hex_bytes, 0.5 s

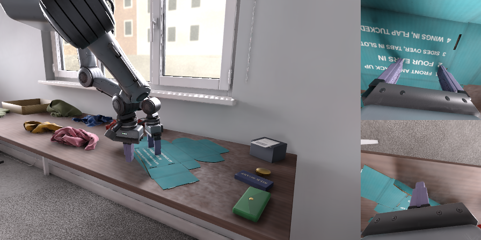R -172 315 723, 0 99 16, -98 -3 19, 0. L -111 371 964, 7 100 3, -43 0 90, 90. Base. Camera 387, 1 23 97, 100 -4 0

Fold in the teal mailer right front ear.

8937968597FC7F38E1FFF8008008008008008000AE800800800
